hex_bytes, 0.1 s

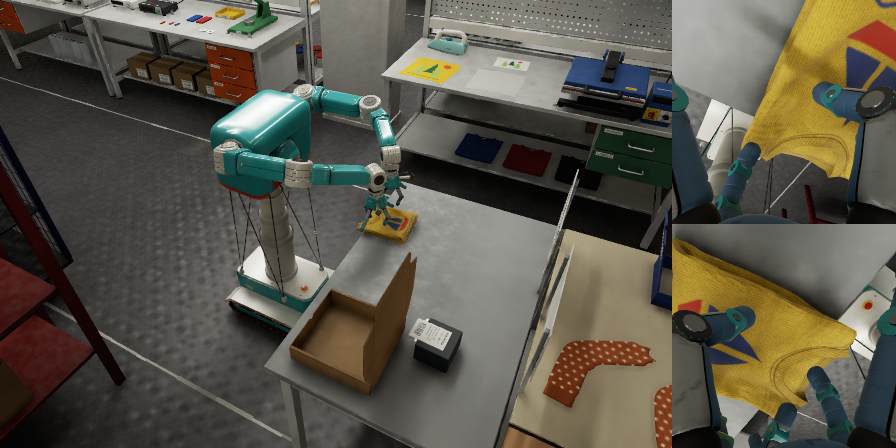R 131 1251 1445, 7 100 0, -72 5 69, 60, tips 0 -36 123, 95 0 110, 0 37 123, -92 0 112. L 193 1253 1568, 4 100 -5, 72 -7 -69, 60, tips 0 36 123, 96 0 109, 0 -37 123, -96 0 108. Base. Camera 2131, -2 66 75, 100 3 0

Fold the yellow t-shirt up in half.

8047BF87F7D98098028598008008008008008008008008008008008007FC8478818187FA800867800800800800800800800800800800800800800800800
